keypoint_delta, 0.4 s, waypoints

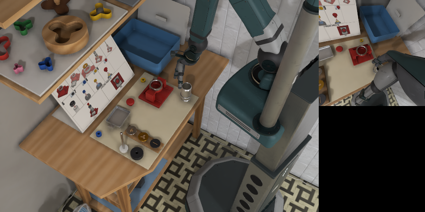R 71 1206 1017, -21 85 -48, -8 48 87, 96, tips 15 -12 123, 21 106 124, 4 106 125. Base. Camera 1426, -1 81 59, 100 1 0

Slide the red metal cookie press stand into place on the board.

R480504503539513513515496487t500511501i500489501m500488500
